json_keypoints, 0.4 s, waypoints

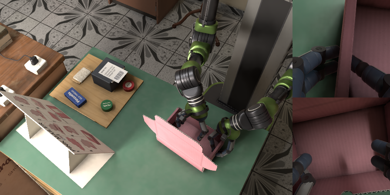R 543 3 906, 25 1 -97, -11 -99 -4, 79, tips 0 -49 146, 12 47 147, -12 48 146. L 519 124 827, 53 1 -85, 2 -100 0, 4, tips 0 12 143, 12 -9 145, -12 -9 145. Base. Camera 1061 255 1989, -41 -37 -83, -63 78 -4
{"right": {"points": [513.1, 1.8, 1022.2, 548.2, 52.8, 908.0, 537.8, -45.9, 903.9], "thumb": [0.0, -48.8, 145.6], "index": [11.5, 47.5, 146.7], "middle": [-11.5, 47.9, 146.4]}, "left": {"points": [455.2, 122.7, 928.9, 519.4, 112.2, 827.3, 518.9, 136.5, 827.4], "thumb": [0.0, 12.2, 142.6], "index": [11.5, -9.0, 144.7], "middle": [-11.5, -9.5, 144.5]}, "base": [0.0, 0.0, 0.000]}

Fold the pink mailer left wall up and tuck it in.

{"right": {"points": [522.6, 37.9, 1021.7, 562.5, 101.3, 915.5, 526.1, 10.6, 894.7], "thumb": [0.0, -49.1, 145.6], "index": [11.5, 47.9, 146.7], "middle": [-11.5, 48.2, 146.4]}, "left": {"points": [455.2, 122.5, 928.6, 519.3, 114.1, 827.1, 518.9, 134.1, 827.1], "thumb": [0.0, -0.8, 137.7], "index": [11.5, 2.5, 139.6], "middle": [-11.5, 0.8, 140.2]}, "base": [0.0, 0.1, 0.000]}
